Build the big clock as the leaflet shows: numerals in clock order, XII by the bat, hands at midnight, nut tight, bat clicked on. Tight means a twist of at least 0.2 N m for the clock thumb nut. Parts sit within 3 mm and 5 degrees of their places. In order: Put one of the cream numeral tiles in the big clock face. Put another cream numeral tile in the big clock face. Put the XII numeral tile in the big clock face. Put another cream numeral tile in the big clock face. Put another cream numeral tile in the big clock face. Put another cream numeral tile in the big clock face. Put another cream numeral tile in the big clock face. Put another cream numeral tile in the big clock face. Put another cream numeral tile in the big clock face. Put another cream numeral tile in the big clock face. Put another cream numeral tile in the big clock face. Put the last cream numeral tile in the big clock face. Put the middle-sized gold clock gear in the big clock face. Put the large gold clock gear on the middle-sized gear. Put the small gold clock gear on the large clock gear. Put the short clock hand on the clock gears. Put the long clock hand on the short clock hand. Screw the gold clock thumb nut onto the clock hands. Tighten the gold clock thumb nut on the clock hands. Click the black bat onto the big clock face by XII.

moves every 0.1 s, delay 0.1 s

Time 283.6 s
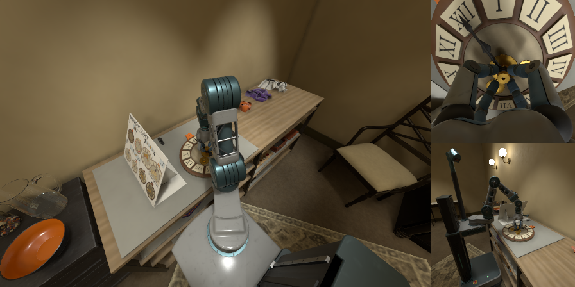C548 R486667394500600500585500447032t500475657i525500657m500526658r475500657e502554344 E459548

R501502500500441500500
R500501500500441500500e511501500
R500501500500441500500
R500501500500441500500t500499501
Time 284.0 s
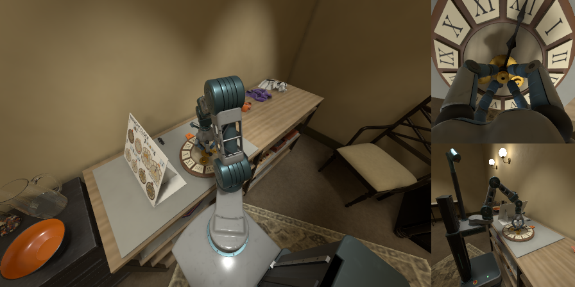C548 R486667394500600500596500529033t500475657i526500658m500526658r475500657e506554345 E459548

R500501500500441500500
R500502500500441500500
R500501500500441500500
R500501500500441500500
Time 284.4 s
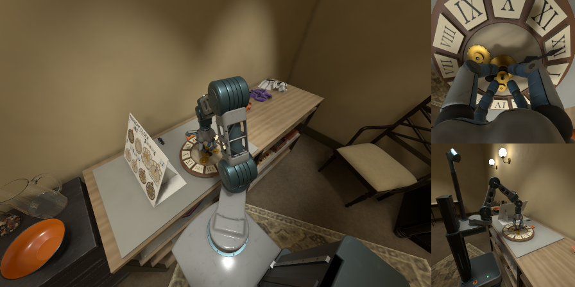C548 R486667394500600500541500591034t500474658i526500658m500526658r475500657e508555345 E459548

R500501500500441500500
R500501500500440500500
R500501500500440500500
R500501500500441500500
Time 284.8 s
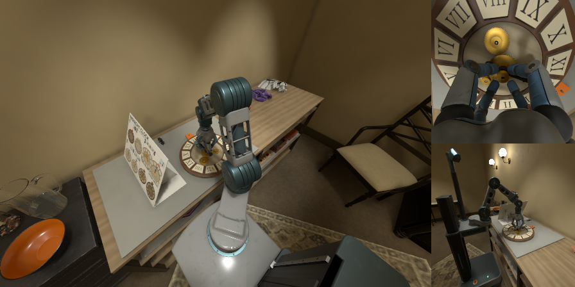C548 R486667394500600500458500591034t500474658i526500658m500526658r475500657e510556345 E459548

R500501500500441500500
R500501500500441500500e507502498
R499501500500441500500
R500502499500441500500
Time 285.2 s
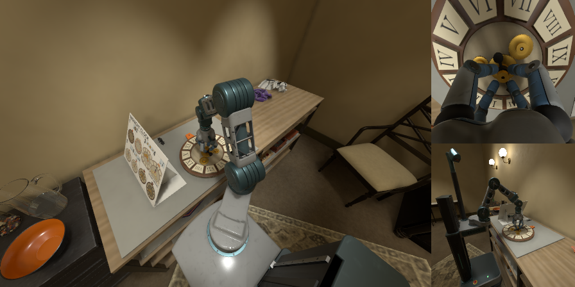C548 R486667394500600500404500527034t500474658i526500658m500526658r475500657e512557346 E459548

R500501500501441500500
R500501500501441500500
R500501500500441500500
R500502500500441499500
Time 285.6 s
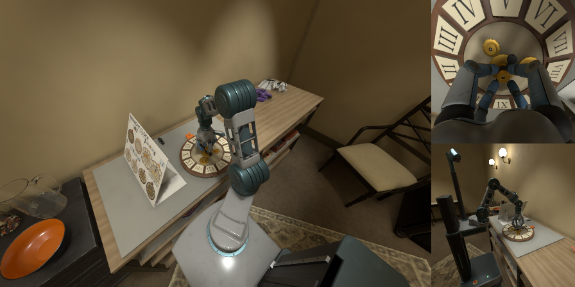C548 R486667394500600500411500455034t500474658i526500658m500526658r475500657e513558345 E459548

R500501500500441500500
R500501500501441500500
R500501500501441500500
R500501500500454500500t500506500i494500500m500495500r504500501
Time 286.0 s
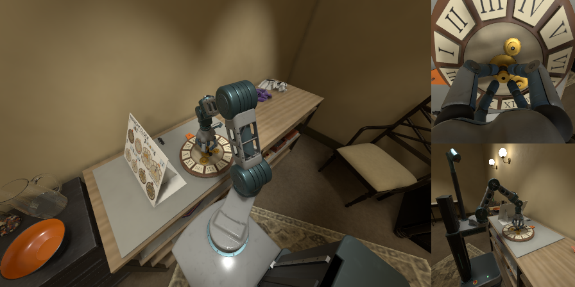C548 R486667394500600500486500401034t500474658i526500658m500526658r475500657e514558345 E459548

R500501500500476500500
Rt500506500i494500500m500494500r504500501
Rt500506500i494500500m500494500r506500500
Rt500503498i495500498m500496498r504500498
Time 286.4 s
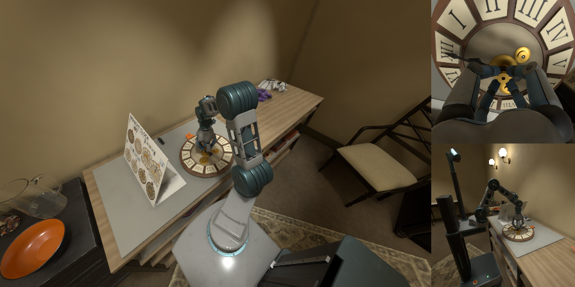C548 R486667394500600500529500404024t500479658i521500658m500522658r478500658e514559345 E459548

Rt500508495i488500493m500489494r511500494
Rt500511494i482500490m500483491r517500491
Rt500511494i482500490m500482491r517500491
R500500500500513500500t500512494i481500490m500482490r517500491e504501498
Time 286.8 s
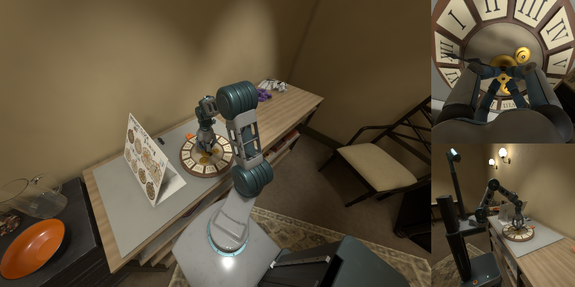C548 R486667394500600500528500404020t500481657i519500657m500520657r481500657e514559345 E459548

R500500500500535500500
R500500500500552500500t500512494i480500489m500480489r519500490
R500500500500558500500t500514493i477500487m500478488r521500488
R499500500500559500500t500516492i475500485m500476486r524500487
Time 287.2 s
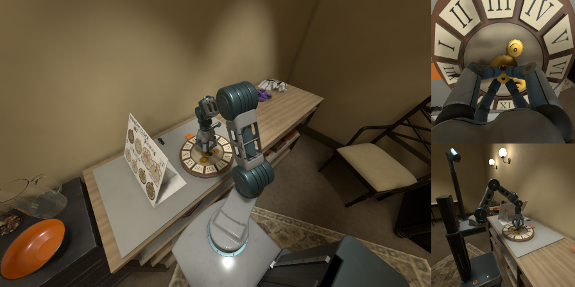C548 R486668394500600500476500403020t500481657i519500657m500520657r481500657e514559345 E459548

R499500500500559500500t500517491i473500484m500474485r525500486
R499500500500558500500
R499500500500558500500r524500486
R499500500500559500500
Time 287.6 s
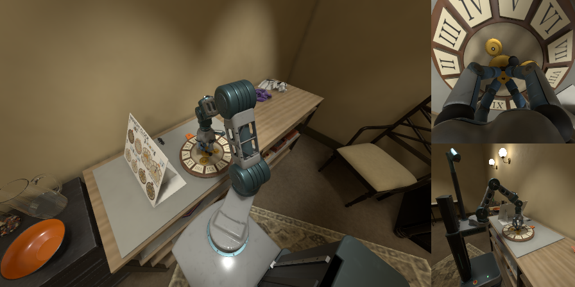C548 R486668394500600500411500454019t500482657i519500657m500520657r481500657e513558346 E459548

R499500500500559500500
R499500500500558500500
R499500500500558500500e501498497
R499500500500559500500
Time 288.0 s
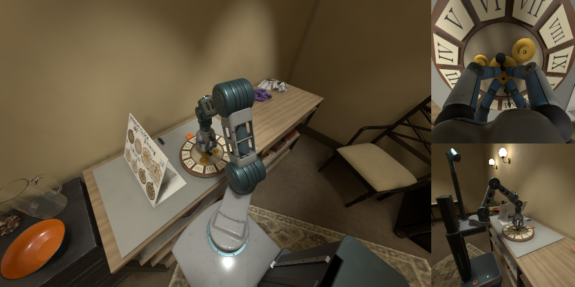C548 R486668394500600500407501536019t500482657i519500657m500519657r481500657e511557346 E459548

R499500501500559501500
R499500501500559500500
R499500501500559500500
R499500501500559500500
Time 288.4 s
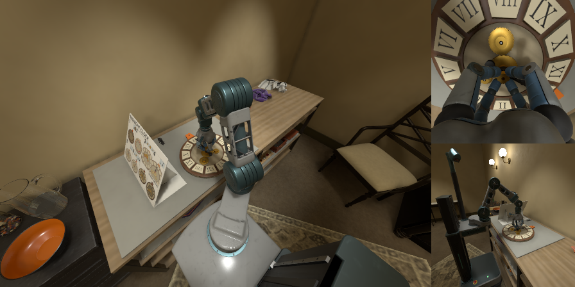C548 R486668394500600499465501594019t500481657i519500657m500519657r481500657e510556346 E459548

R499500501501559500500
R499500501501559500500
R500500501500559500500
R500500501500559500500
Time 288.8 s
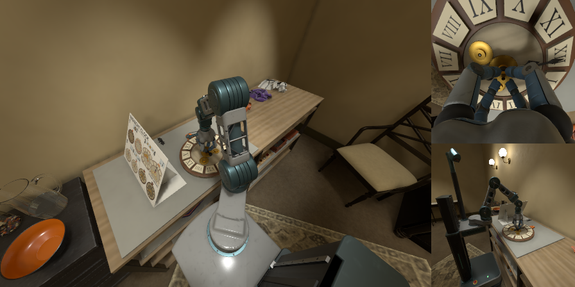C548 R486668394500600500547500588019t500482657i519500657m500520657r481500657e508555346 E459548

R500500501500560500500e499498496
R500500500500560500500t500514493i478500488m501478488r522500488
R500500500500559500500t500515492i476500486m501475486r525500486
R500500499500559500500t500516491i476500485m501474484r527500484
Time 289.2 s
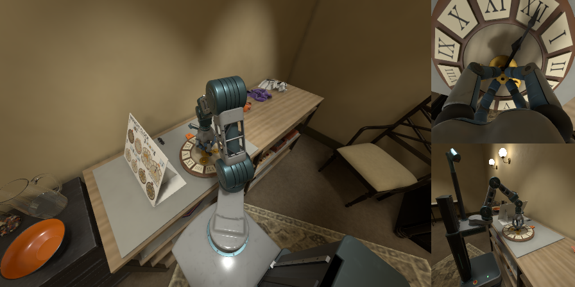C548 R486667394500600500597500523019t500482657i518500657m500520657r480500657e506555345 E459548

R500501499500560500500
R500501499500560500500t500515492
R500501499500560500500
R500501499500547500500
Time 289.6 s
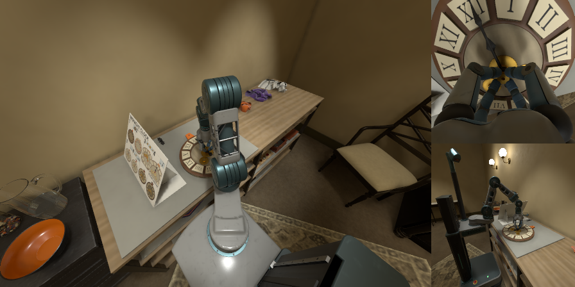C548 R486667394500600500582500443019t500482656i518500657m500520657r480500657e503554345 E459548

R500501498500524500500
R500501499
hold
hold
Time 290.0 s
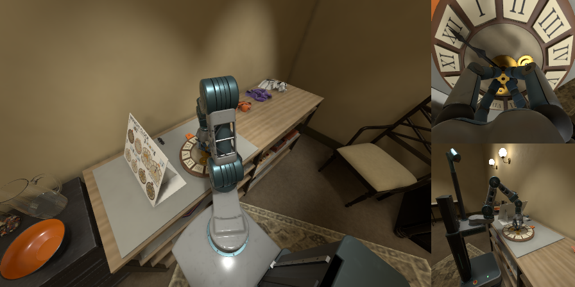C548 R486667394500600500560501420019t500482656i518500657m500520657r480500657e501554344 E459548

Rt500507497i487500494m500486493r514500494
Rt500499500i499500500m500499500r499500500
Rt500498500i502500500m500502500r498500500
Rt500496500i504500500m500504500r496500500
Ri503500499
Rm500503500
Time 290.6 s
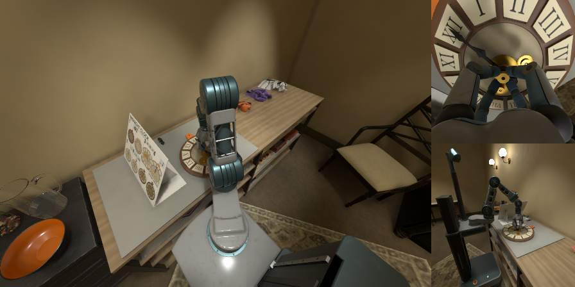C548 R486667394500600500560500420025t500479656i521500657m500523657r478500657e501554344 E459548

Rt500498500i502500500m500501500
Rt500498500i503500500m500501500r499500500
R500501500500488500500t500498501r499500500
R500501500500466500500t500498501r499500500e508500500
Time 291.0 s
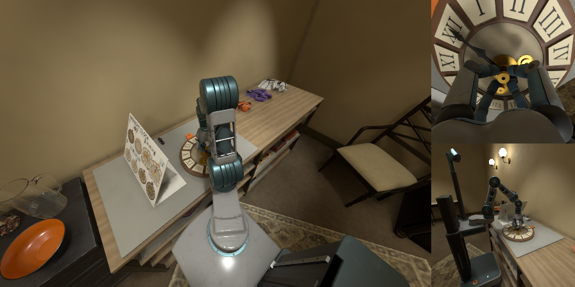C548 R486667394500600500561500421030t500476656i524500657m500525657r475500657e501554344 E459548

R500502500500450500500i501500501r499500500
R501502500500444500500
R500501500500443500500
R500501500500443500500
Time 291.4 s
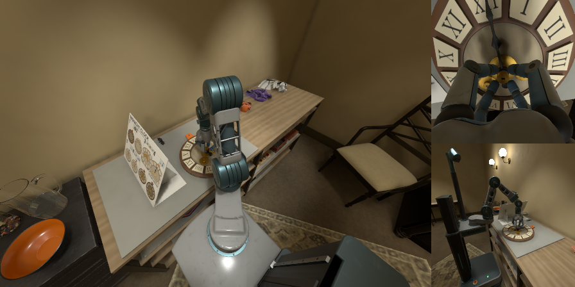C548 R486668394500600500598500480032t500475657i526500658m500525657r474500657e503554345 E459548

R500501500500444500500
R500501500500444500500
R500501500500443500500e510501499
R500501500500443500500
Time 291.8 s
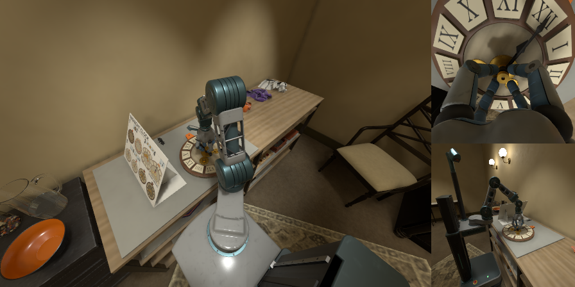C548 R486667394500600500582500558032t500475657i526500658m500525657r474500657e506555345 E459548

R501501500500444500500
R499501500500444500500
R499501500500443500500
R501501500500443500500
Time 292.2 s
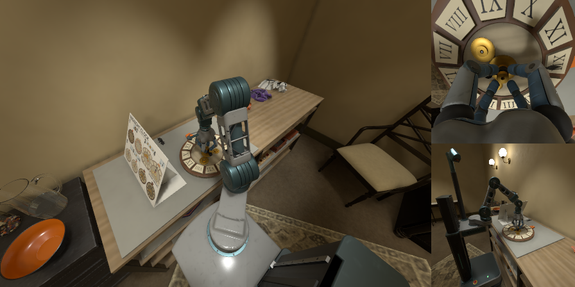C548 R486667394500600500524500597032t500475657i526500658m500525657r474500657e509555346 E459548

R501501500500443500500
R500501500500443500500
R499502500500444500500
R500502500500444500500
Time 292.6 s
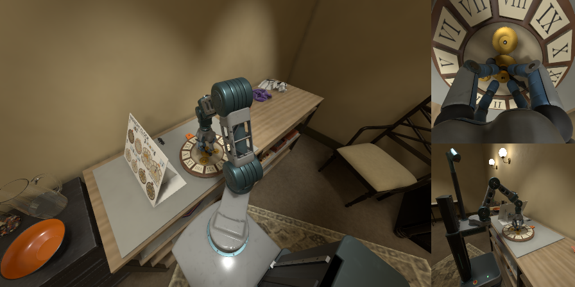C548 R486667394500600500436500577032t500475657i526500658m500525657r474500657e510556346 E459548

R500501500500456500500
R500501500500477500500
hold
hold
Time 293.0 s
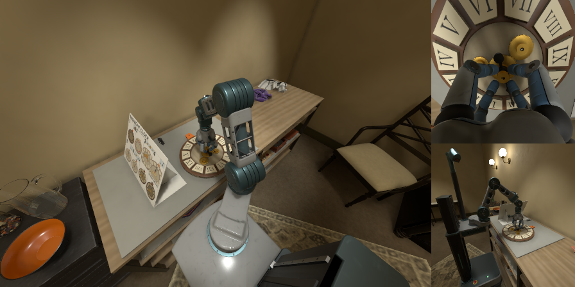C548 R486668394500600500407500536032t500475657i526500658m500525657r474500657e511557346 E459548

Rt500505500i494500500m500495500r505500500
hold
Rt500505500i494500499r505500500
Rt500505500i494500499m500495500r505500500
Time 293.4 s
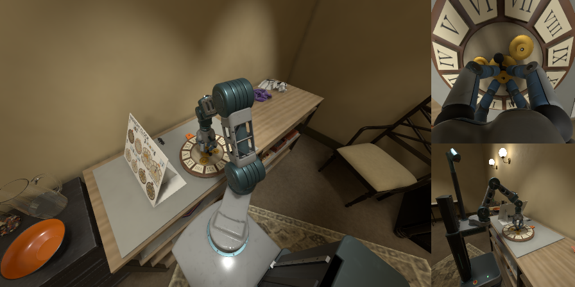C548 R486668394500600500407500537025t500478658i522500658m500522657r478500657e511557346 E459548

Rt500500499i499500500m500495500r502500500
Rt500506496i489500495m500490495r510500495
Rt500513493i479500489m500481489r519500489
R500501500t500516492i476500486m500478487r523500487
R500500500500512500500t500512495i481500490m500483491r518500491e504500497
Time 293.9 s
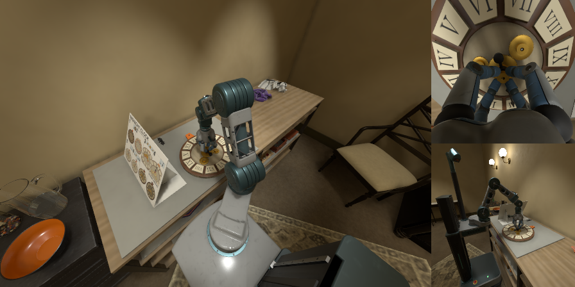C548 R486668394500600500407500537020t500480657i520500657m500519657r481500657e511557346 E459548

R500500500500534500500t500513494i479500488m500481489r520500489
R500500500500551500500t500512495i481500490m500483491r518500491
R500500500500557500500t500513494i479500488m500480489r520500489
R500501500500558500500t500515492i476500486m500478487r523500487
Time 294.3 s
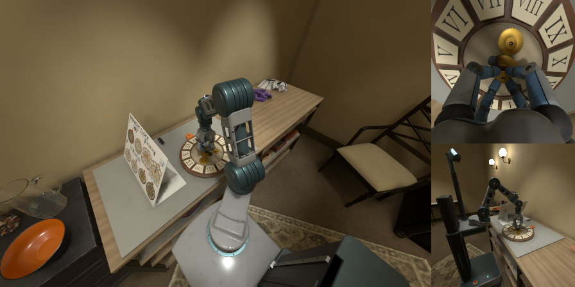C548 R486668394500600500437500578020t500481657i519500657m500519657r481500657e511557346 E459548

R500501500500559500500t500513494i479500489m500480489r520500489
R500501500500559500500t500515493i477500487m500478487r523500487
R500501501500558500500t500513494i479500489m500480489r520500489
R500501500500558500500t500515493i477500487m500478487r523500487e499498497
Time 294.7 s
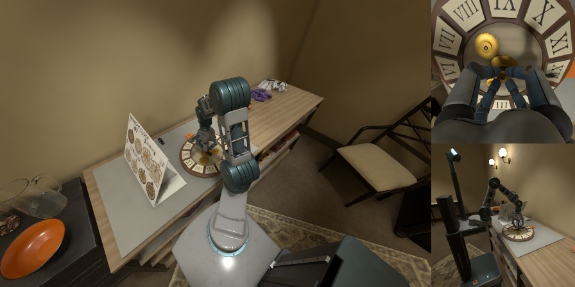C548 R486667394500600500515500599019t500481657i519500657m500519657r481500657e509555346 E459548

R500501500500559500500t500513494i479500489m500480489r520500489
R500501500500559500500t500511495i482500491m500483491r519500490
R500501500500559500500t500512494i481500490m500482490r520500489
R500501500500546500500t500511494i482500491m500483491r518500490
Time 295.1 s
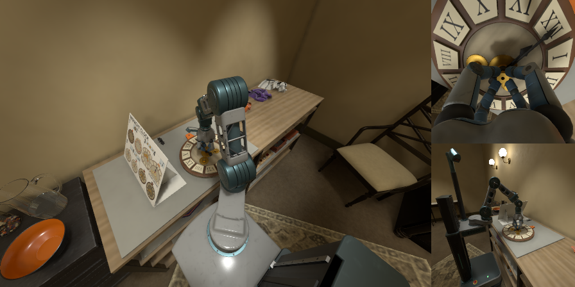C548 R486667394500600500584500555020t500481657i519500657m500519657r480500657e507555345 E459548

R500501500500524500500t500513493i480500489m500480489r521500488
Rt500514493i477500487m500477487r524500487
Rt500516492i475500485m500475485r526500485
hold
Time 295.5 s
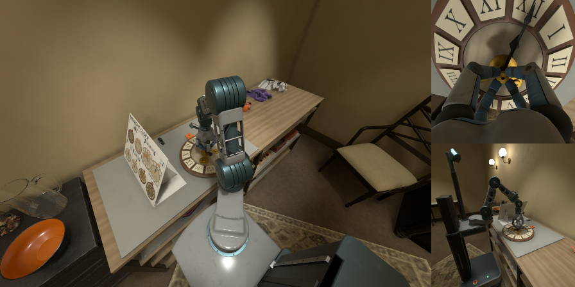C548 R486667394500600500596500527019t500481657i519500657m500519657r481500657e506555345 E459548

R500501500500504500500
R500501500500523500500
R500501500500543500500
R500501500500554500500
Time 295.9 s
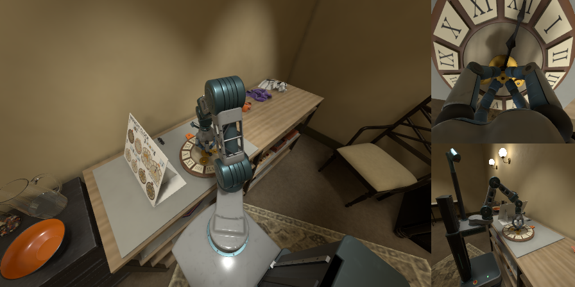C548 R486667394500600500600500506020t500481657i519500657m500519657r480500657e505554345 E459548

R499501500500556500500t500513493i479500488m500478488r523500487
R500501500500556500500t500511495i481500490m500481490r520500489e496498496
R499501500500553500500t500513494i479500489m500479488r522500488
R499501500500534500500t500511495i481500490m500480489r520500489
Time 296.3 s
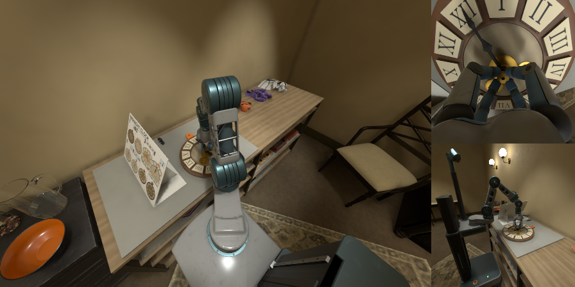C548 R486667394500600500575500434020t500481656i519500657m500519657r480500657e502554345 E459548

R499501500500514500500t500513494i479500489m500478488r523500487
Rt500514492i476500486m499475485r525500485
Rt500515492i475500485m499474484r526500484
hold
Rt500508496i487500493m500486493r514500493
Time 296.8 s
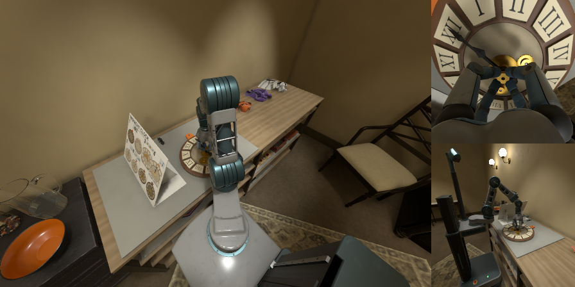C548 R486667394500600500560500420019t500481656i519500657m500520657r481500657e501554344 E459548

Rt500500501i500500501m500500501r499500500
Rt500498500i502500500m500502500r498500500
Rt500496500i504500500m500504500r496500500
Rm500503499r497500500
hold
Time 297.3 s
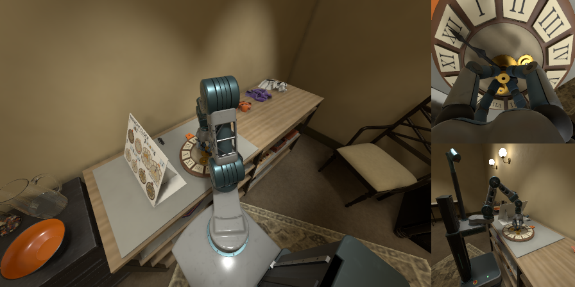C548 R486667394500600500560500420026t500478656i522500657m500523657r477500657e501554344 E459548

Rt500498500i503500500
Rm500501500r499500500
R500501500500488500500t500498501r498500500
R500501500500466500500
R501501500500449500500m500501500
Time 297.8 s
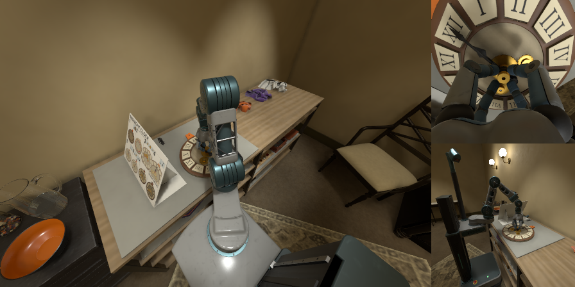C548 R486667394500600500564500423031t500476657i525500657m500525657r475500657e502554344 E459548

R501502500500444500500t500499500
R500502500500443500500
R499501500500443500500e511501499
R500501500500443500500
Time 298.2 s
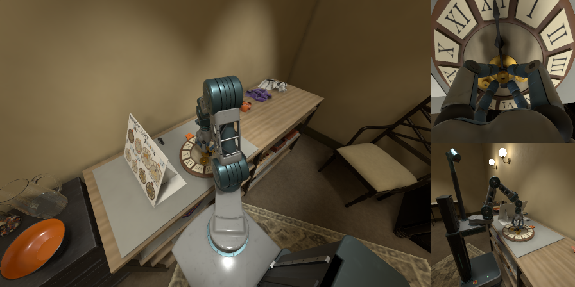C548 R486668394500600500599500490033t500474657i526500657m500526657r474500657e504554345 E459548

R501501500500444500500
R500501500500444500500
R499501500500443500500
R501501500500443500500
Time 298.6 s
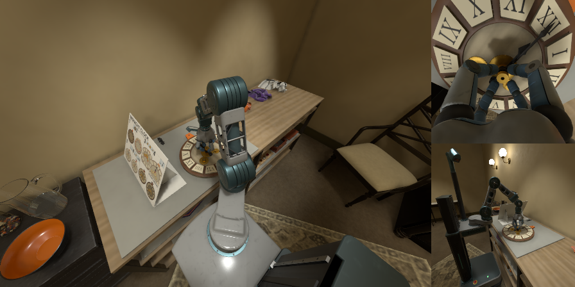C548 R486667394500600500575500566033t500474657i526500657m500526657r474500657e507555345 E459548

R500501500500443500500
R500501500500444500500
R500501500500444500500
R500501500500443500500
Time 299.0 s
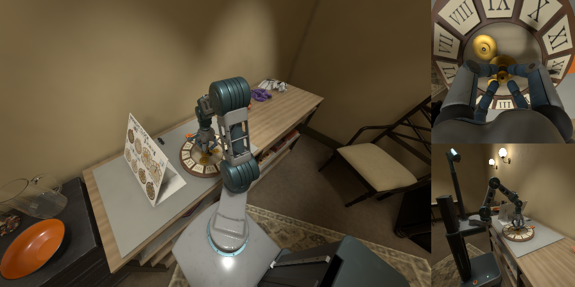C548 R486667394500600500503500600033t500474657i526500657m500526657r474500657e509555345 E459548

R500502500500443500500
R500502500500443500500
R500501500500444500500
R500501500500456500500e507502498
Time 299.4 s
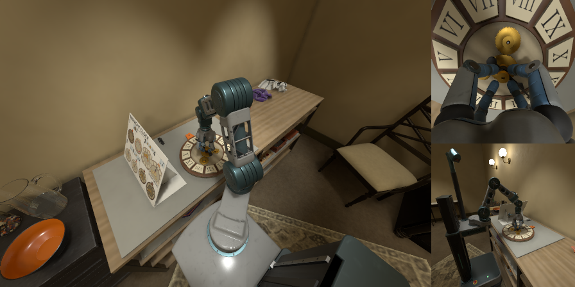C548 R486667394500600500429500570033t500474657i526500657m500526657r474500657e511556346 E459548

R499501500500477500500
hold
hold
R500501500t500505500i495500500m500491500r509500500
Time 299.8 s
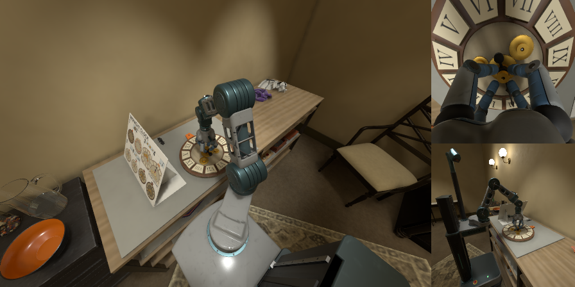C548 R486667394500600500407500536033t500474657i526500657m500526657r474500657e512557346 E459548

hold
Rt500505500i495500500m500496500r504500500
Rt500505500i495500500
Rt500504498i494500497m500493497r507500497
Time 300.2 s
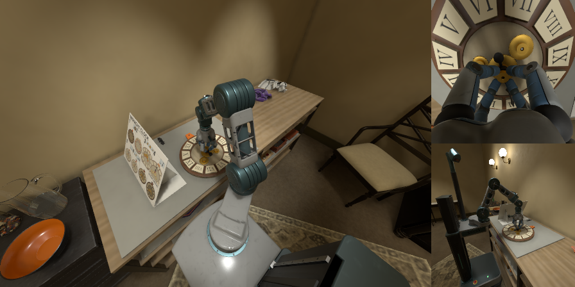C548 R486667394500600500407500537023t500479658i521500658m500521658r479500658e512557346 E459548

Rt500509495i485500492m500483492r517500492
Rt500512493i481500489m500479489r521500489
Rt500511494i482500490
R500501500500512500500m500481490r519500490
R500500500500535500500
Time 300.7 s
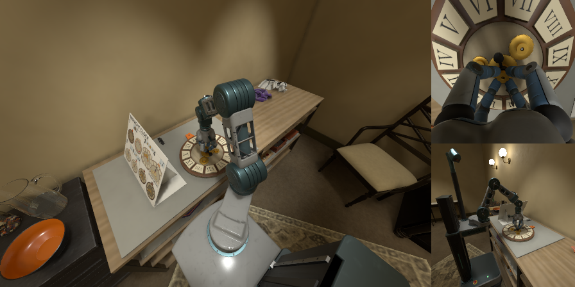C548 R486667394500600500407500537020t500480657i520500657m500519657r481500657e512557346 E459548

R500500500500551500500
R500501500500557500500i483500491
R500501499499558500500t500513494i480500490m500480489r521500489
R500501499499559500500t500512495i483500491m500483491r519500490
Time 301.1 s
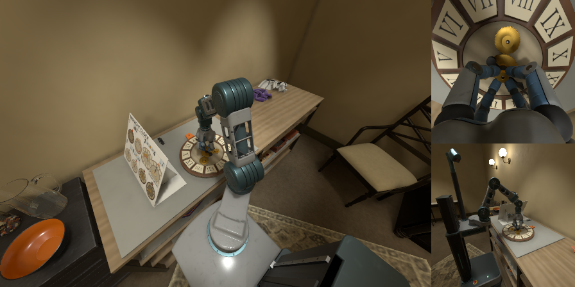C548 R486667395500600500446500584020t500479656i520500657m500518657r481500657e510556346 E459548

R500501499500559500500t500513494i481500490m500481490r521500489
R499501499500558500500t500514493i478500488m500478488r524500487e499497497
R499501499500558500500t500517492i476500486m500476486r526500485
R500501500500558500500t500516492m499475485r527500484
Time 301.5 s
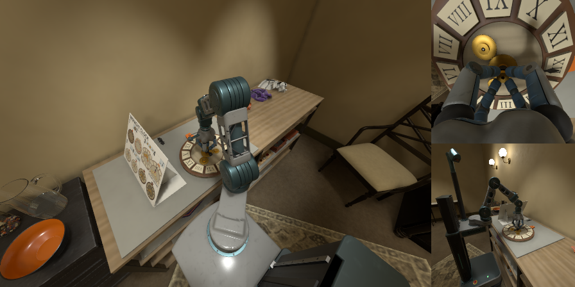C548 R486667394500600500526500597020t500480656i519500657m500518657r481500657e509555346 E459548

R499501499500558500500m499475485r526500484
R499501500500559500500m499475485
R499501500500546501500
R499501500500524500500
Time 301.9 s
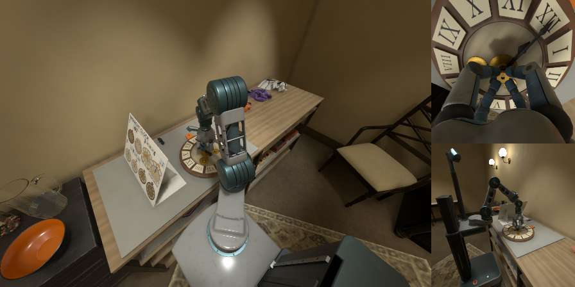C548 R486667394500600500589500546019t500480656i519500657m500518657r481500657e506555345 E459548

hold
hold
hold
R498501501501519500500
